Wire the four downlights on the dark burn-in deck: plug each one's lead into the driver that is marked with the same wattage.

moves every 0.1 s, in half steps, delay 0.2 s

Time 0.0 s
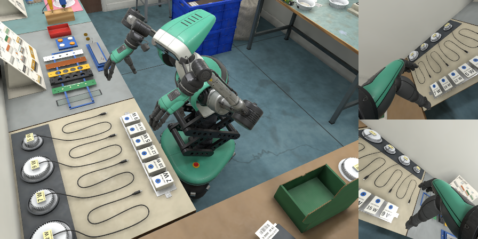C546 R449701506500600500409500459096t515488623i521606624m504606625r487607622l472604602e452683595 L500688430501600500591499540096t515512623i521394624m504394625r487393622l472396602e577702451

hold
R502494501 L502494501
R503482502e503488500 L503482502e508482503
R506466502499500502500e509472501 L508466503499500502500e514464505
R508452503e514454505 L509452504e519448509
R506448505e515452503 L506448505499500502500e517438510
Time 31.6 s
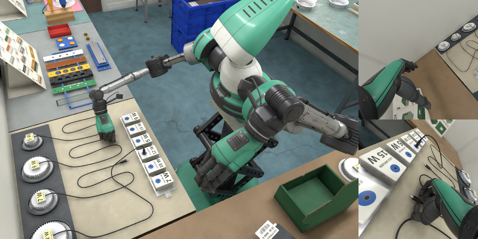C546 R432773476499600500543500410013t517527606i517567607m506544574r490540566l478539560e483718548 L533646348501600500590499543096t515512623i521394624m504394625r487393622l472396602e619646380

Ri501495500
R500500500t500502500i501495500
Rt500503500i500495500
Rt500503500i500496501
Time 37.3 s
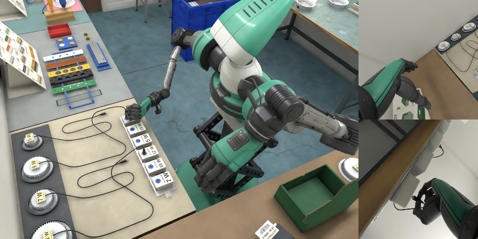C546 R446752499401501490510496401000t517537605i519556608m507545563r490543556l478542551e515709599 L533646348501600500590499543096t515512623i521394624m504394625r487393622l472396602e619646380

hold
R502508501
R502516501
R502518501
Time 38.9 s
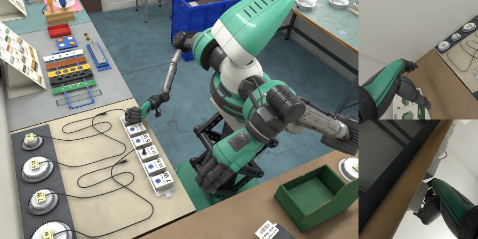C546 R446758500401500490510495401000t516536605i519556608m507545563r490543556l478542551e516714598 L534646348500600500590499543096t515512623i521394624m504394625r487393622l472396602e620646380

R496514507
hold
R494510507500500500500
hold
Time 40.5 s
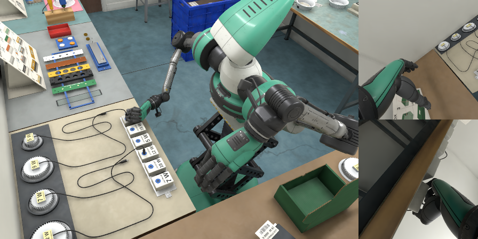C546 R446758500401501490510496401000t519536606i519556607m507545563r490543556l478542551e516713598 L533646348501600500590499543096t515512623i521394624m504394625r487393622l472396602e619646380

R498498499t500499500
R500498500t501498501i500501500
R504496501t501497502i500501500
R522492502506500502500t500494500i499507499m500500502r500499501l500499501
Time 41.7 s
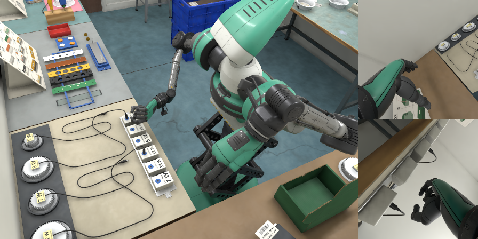C546 R454747489400501491509500400014t518526606i518568607m507544573r490540563l478540557e516714597 L533646348501600500590499543096t515512623i521394624m504394625r487393622l472396602e619646380

R498496458500518465500r500500502l501500501
R497498460499516462500r500500502e468534447
R497498462497514462500l500499501
R496498463497512462500
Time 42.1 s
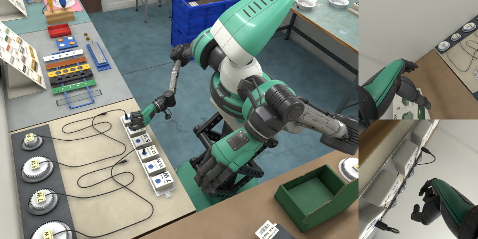C546 R454747479403524503497500400014t518526606i517568607m507544574r490540565l479540559e514727587 L533646348501600500590499543096t515512623i521394624m504394625r487393622l472396602e619646380

R496498465495512461500
R494496465495508459500
R493496467493504458500
R494496469493500460500
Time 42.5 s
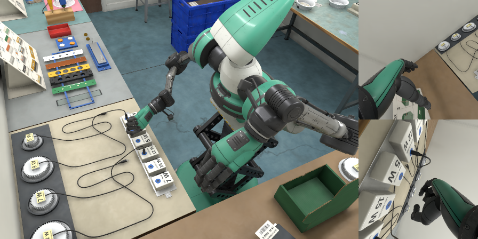C546 R453747472413549510488500401014t518526606i517568607m507544574r490540566l478539560e508733575 L533646348501600500590499543096t515512623i521394624m504394625r487393622l472396602e619646380

R494496469493496460500
R494496471495492461500
R494498471495490461500
R493500473497486462500
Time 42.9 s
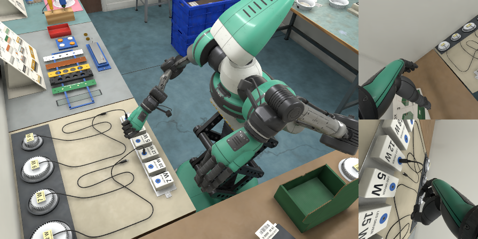C546 R453748465430571508489500401014t518526606i517568607m507544574r490540566l478539560e502734566 L533646348501600500590499543096t515512623i521394624m504394625r487393622l472396602e619646380

R493502473497482462500
R493502475498480464500
R493504473498478466500
R493506475499476466500
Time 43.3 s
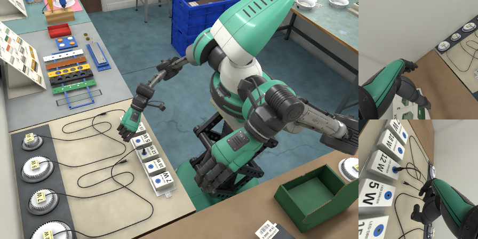C546 R453748460448585502498501400014t518526606i517568607m507544574r490540566l478539560e497731560 L533646348501600500590499543096t515512623i521394624m504394625r487393622l472396602e619646380

R493510475501476467500
R493512475503474468500
R495516476505474470500
R494518477507474471500
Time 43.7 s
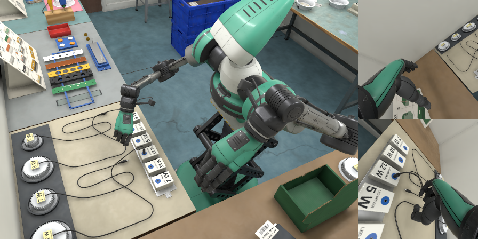C546 R452750454469595496515500401014t518526606i517568607m507544574r490540566l478539560e492729553 L533646348501600500590499543096t515512623i521394624m504394625r487393622l472396602e619646380

R494524477508474473500
R494534479507474475500
R495544482506478479500
R500550487504488487500
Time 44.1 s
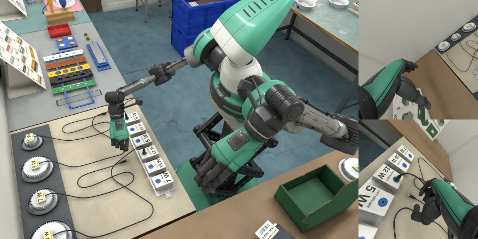C546 R452755449492600498535500406014t518526606i517568607m507544574r490540566l478539560e488726542 L533646348501600500590499543096t515512623i521394624m504394625r487393622l472396602e619646380

R500550494
R500534500
hold
hold
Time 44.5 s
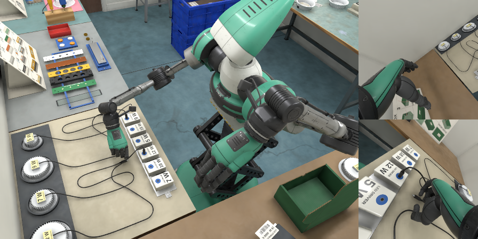C546 R452765446501600500543500409014t518526606i517568607m507544574r490540566l478539560e487725533 L533646348501600500590499543096t515512623i521394624m504394625r487393622l472396602e619646380

hold
R497504480
R494510465
R493522458501500502500
R494532469
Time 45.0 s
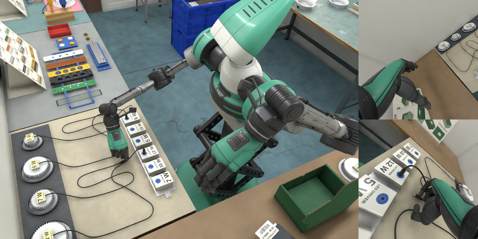C546 R452766446500600500542500409014t518526606i517568607m507544574r490540566l478539560e488726532 L533646348501600500590499543096t515512623i521394624m504394625r487393622l472396602e619646380

R497534482
R499526496
R500514500
hold
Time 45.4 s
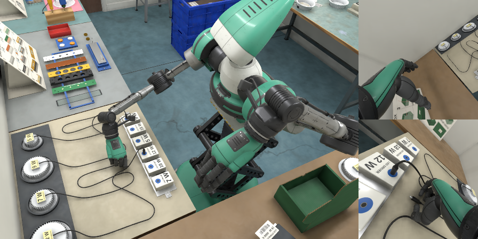C546 R451772439500600501542501409014t518526606i517567607m507544574r490540566l478539560e488725525 L533646348501600500590499543096t515512623i521394624m504394625r487393622l472396602e619646380

Ri500500501
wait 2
Rt500505500i500496501
R499500502
Ri500496500
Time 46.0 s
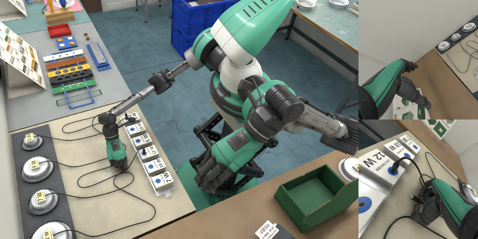C546 R451773439499600500542500409014t518526606i518567607m507544574r490540566l478539560e489725525 L533646348501600500590499543096t515512623i521394624m504394625r487393622l472396602e619646380

R499500502t500502500i501495500
hold
Rt500502500i500496500
Rt500503500i500496500
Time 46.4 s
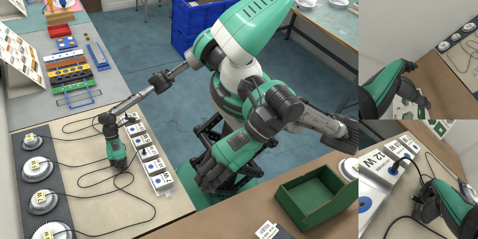C546 R451773439499600500542501409007t518531606i518562607m507544574r490540566l478539560e489725525 L533646348501600500590499543096t515512623i521394624m504394625r487393622l472396602e619646380

Rt500503500i500496500
Rt500503500i500496500
Rt501503498i501496498
Rt501512493i502488493m500500498r500500498l501501498
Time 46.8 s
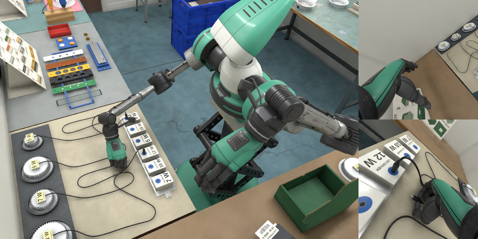C546 R451773439499600500542501409002t517534606i518558608m507544574r490540566l478539560e489725525 L533646348501600500590499543096t515512623i521394624m504394625r487393622l472396602e619646380

R500498500t502520488i504482488m500500497r500500497
R500480500t503521487i505481487m500500497l501500497
R500460500498500499500m500500497r500500497l501500498
R500442500496506505500i504480486m500500497r500500497l500500498
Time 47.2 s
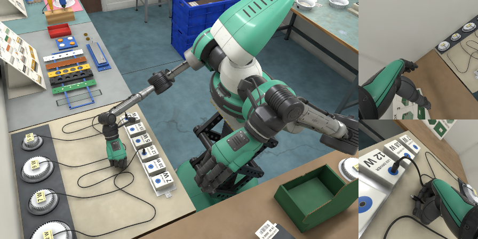C546 R451773439499600500542501409000t517536605i519556607m507544572r490540564l479540558e489725525 L533646348501600500590499543096t515512623i521394624m504394625r487393622l472396602e619646380

R502436501495514511500m500500497r500500497l500500498
R504438501494522519500m500500497r500500497l500500498
R504444501493526523500
R504450499493528525500t503520488i504480486m500500497r500501497l500501498
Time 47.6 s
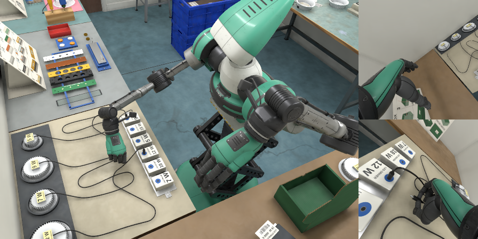C546 R451763439496600498538500408000t518537605i519556607m507544568r490540561l479540555e488725529 L533646348501600500590499543096t515512623i521394624m504394625r487393622l472396602e619646380

R504452499494528527500
R507456498496528528500
R509456497498526529500m500501498r500501499l500501498
R512458493498526529500
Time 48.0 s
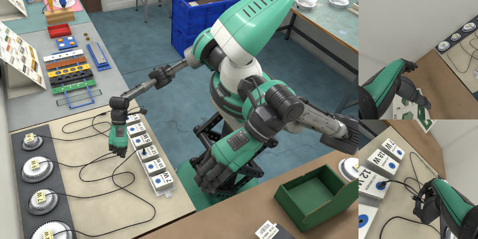C546 R451752439478598496520500402000t518537605i519556608m507544565r490540558l478541553e488727537 L533646348501600500590499543096t515512623i521394624m504394625r487393622l472396602e619646380

R515460492499526531500
R518462489501524532500r499501499
R523464486503522532500
R527466481505520533500
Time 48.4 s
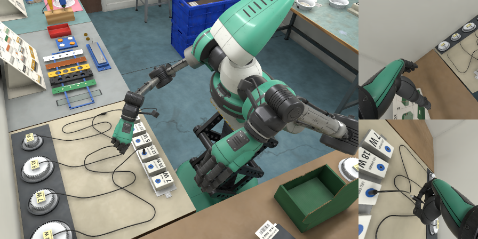C546 R452743438459591500501500400000t517537605i519557608m507545563r490541557l478541551e489727539 L533646348501600500590499543096t515512623i521394624m504394625r487393622l472396602e619646380

R531472478506520535500
R536476475506518535500
R539482474508514538500
R542488471510510538500e503494455
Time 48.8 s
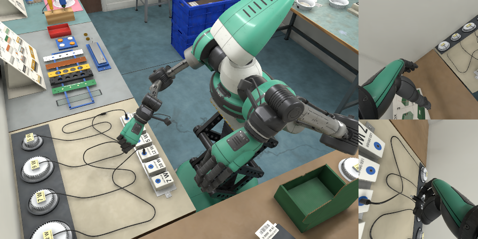C546 R457736435440579509486500401000t517537605i519557608m507545563r490542556l478542551e489728533 L533646348501600500590499543096t515512623i521394624m504394625r487393622l472396602e619646380

R546494470510508538500e503494453
R546498470510504538500
R548504470512500539500
R548504470512496539500
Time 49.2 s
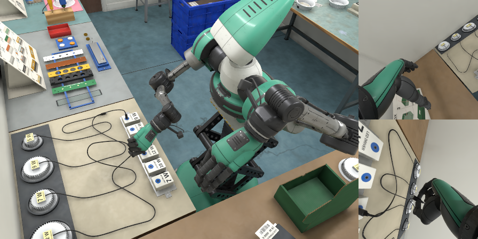C546 R465733430423561518477500403000t517537605i519556608m507545563r490542556l478542551e490727524 L533646348501600500590499543096t515512623i521394624m504394625r487393622l472396602e619646380

R549506469510492538500
R549508469508490538500
R551512469508488538500
R553514468508486536500
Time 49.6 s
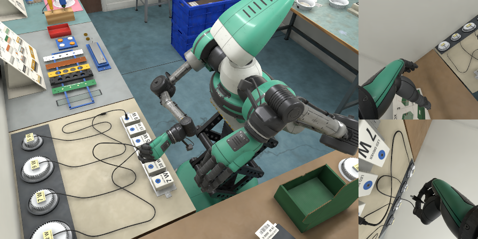C546 R474733424409536519479500402000t517537605i519556608m507545563r490542556l478542551e493727517 L533646348501600500590499543096t515512623i521394624m504394625r487393622l472396602e619646380

R553518468507486533500
R548520470504486530500
R540522476503488524500e513498479
R523514486502494513500e506496485
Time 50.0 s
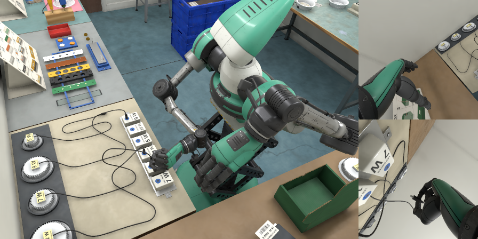C546 R484735418401511512488500401000t517537605i519556608m507545563r490542556l478542551e496727511 L533646348501600500590499543096t515512623i521394624m504394625r487393622l472396602e619646380

R508504494501498504500
R500502500
hold
hold
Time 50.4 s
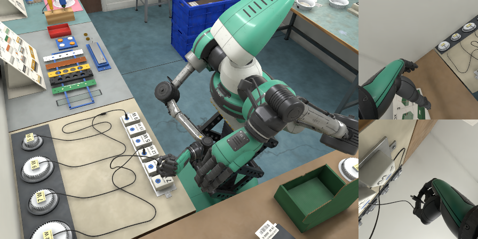C546 R490737414400500507493500400000t517537605i519556608m507545563r490542556l478542551e498727508 L533646348501600500590499543096t515512623i521394624m504394625r487393622l472396602e619646380

hold
hold
hold
R499520496499500498500
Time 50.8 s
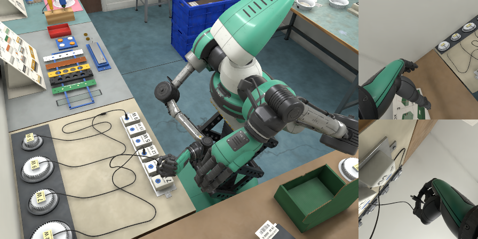C546 R490737414400500507493500400000t517537605i519556608m507545563r490542556l478542551e498727508 L533646348501600500590499543096t515512623i521394624m504394625r487393622l472396602e619646380

R498540491497500497500
R501552490495500496500
R500552492
R501548496
R501536498
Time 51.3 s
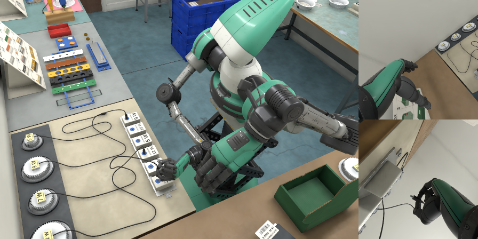C546 R490744413400502507493498400000t517537605i519556608m507545563r490542556l478542551e500729507 L533646348501600500590499543096t515512623i521394624m504394625r487393622l472396602e619646380

R500522500
hold
hold
hold
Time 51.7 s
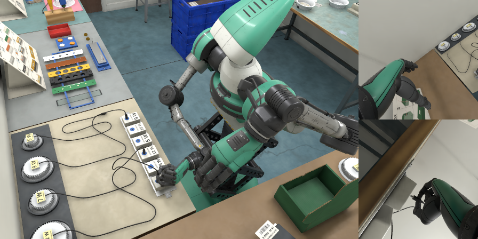C546 R490752412400502507492498400000t517537605i519556608m507545563r490542556l478542551e503732507 L533646348501600500590499543096t515512623i521394624m504394625r487393622l472396602e619646380

hold
R502506501e508512507
R502514501e516520509
R502520501e518520509
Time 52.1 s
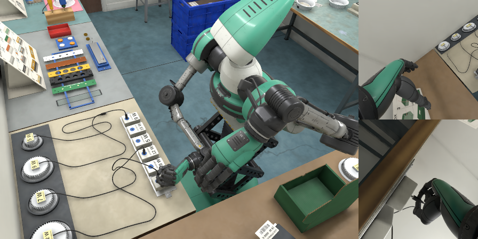C546 R490752412400503507493498400000t517537605i519556608m507545563r490542556l478542551e503732507 L533646348501600500590499543096t515512623i521394624m504394625r487393622l472396602e619646380

R500516500e515514506
R499514502
R499514504
R499514504
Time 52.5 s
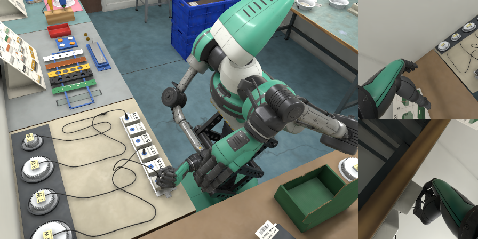C546 R490755412400503507493498400000t517537605i519556608m507545563r490542556l478542551e506735509 L533646348501600500590499543096t515512623i521394624m504394625r487393622l472396602e619646380

R498516506
R498518506
R496520507
hold
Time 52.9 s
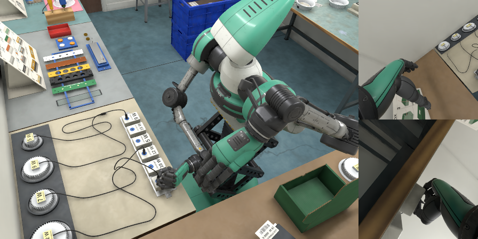C546 R490757412400502507493497400000t517537605i518557608m507545563r490542556l478542551e507736509 L533646348501600500590499543096t515512623i521394624m504394625r487393622l472396602e620646380

R496516505502500499500
hold
hold
hold
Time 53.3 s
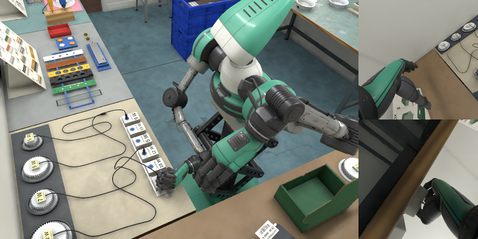C546 R490758412400503507493496400000t517537605i518557608m507545563r490542556l478542551e507736509 L533646348501600500590499543096t515512623i521394624m504394625r487393622l472396602e620646380

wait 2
R499504504
R500500500e507508504
R502498501e511512505
R502496501e510510507
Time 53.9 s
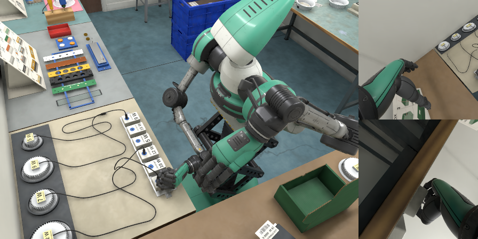C546 R490758412400503507493497400000t517537605i518557608m507545563r490542556l478542551e507736509 L533646348501600500590499543096t515512623i521394624m504394625r487393622l472396602e619646380

Re505506504
hold
hold
Rt501510495i502488494
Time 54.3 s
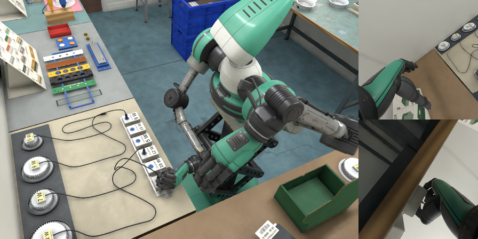C546 R490758412400503507493497400000t518537605i518557608m507545563r490542556l478542551e509738510 L533646348501600500590499543096t515512623i521394624m504394625r487393622l472396602e619646380

R500500500t499500500i500499500
R500498500t500499500i500501500
Rt500499499i500501499
R501498502t501498500i500502499
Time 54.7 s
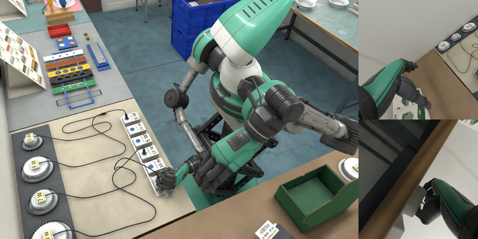C546 R490758412400503507493497400001t517536606i518557609m507545563r490542556l478542551e509738510 L533646348501600500590499543096t515512623i521394624m504394625r487393622l472396602e619646380

R506498500t500497501i500502500
R523492499503500503500t500492499i499509499m500499504r500500503l500499503e517510499
R539482495507500506500t499493500i499509499m500498507r500499504e530516496
R545454497i499506499m500498507r501497505l501498506
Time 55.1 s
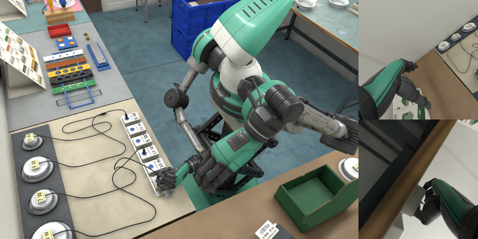C546 R491758412400503507493498400005t518533606i518560608m507545563r490542556l478541551e509738510 L533646348501600500590499543096t515512623i521394624m504394625r487393622l472396602e619646380

R533428501502500501500m500500506r500499505
R504416522500502494500m499501504r500500504l500500503
R472424546498506487500i500500501m499501503r500501503l500500502
R446448572498510479500m500500502r500500502l500500502
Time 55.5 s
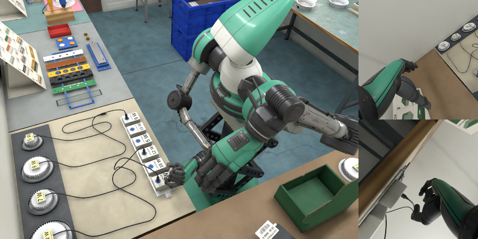C546 R498747412400501507493500400014t517527606i517568607m507543572r490540563l479539557e513740509 L533646348501600500590499543096t515512623i521394624m504394625r487393622l472396602e619646380

R435472585495514474500r500500502e465500569
R431488592494514469500
R432494590494514465500
R432498588492514462500
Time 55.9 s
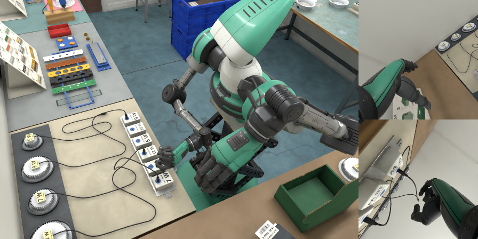C546 R487738427402517513486500401014t517527606i517568608m506543574r490540565l478539559e506740520 L533646348501600500590499543096t515512623i521394624m504394625r487393622l472396602e619646380

R433498587492512462500
R433496587490508462500e484488583
R435496585490506462500e483482585
R436496583490502462500
